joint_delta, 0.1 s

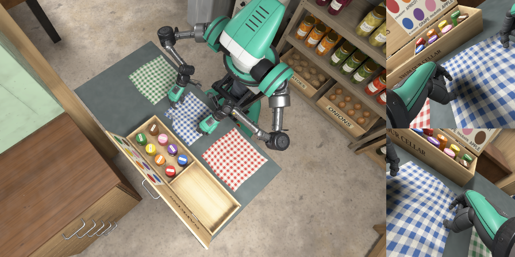R joints 82 51 -59 130 53 -88 70, 503 -92 22, -2 15 -99, 100 3 -2, 18, tips 15 23 125, 15 69 125, 6 43 74, -10 40 66, -22 39 60. L joints 72 47 -48 132 47 -94 66, 501 97 24, 0 -14 -99, -100 3 0, 18, tips 15 -24 124, 15 -70 125, 6 -44 75, -10 -40 66, -22 -39 60. Torso joints 112. Base. Camera 922 387 1264, -29 -24 -93, -73 68 5

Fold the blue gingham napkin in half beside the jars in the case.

R496501498500495504500501t500500500i500500500m500500500r500500500l500500500 L493501496501493506501501t500500500i500500500m500500500r500500500l500500500
